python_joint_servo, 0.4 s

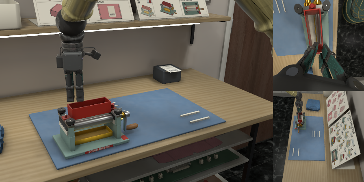R joints 135 6 -54 102 42 -52 -66, 573 -684 195, 0 0 -100, 16 99 0, 15. Torso joints 606. Base. Camera 653 220 562, -28 -89 -37, -96 29 3
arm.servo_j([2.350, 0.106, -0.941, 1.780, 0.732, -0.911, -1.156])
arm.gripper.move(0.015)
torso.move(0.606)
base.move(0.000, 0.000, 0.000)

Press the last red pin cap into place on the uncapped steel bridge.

arm.servo_j([2.339, 0.159, -0.833, 1.686, 0.633, -0.874, -1.388])
arm.gripper.move(0.009)
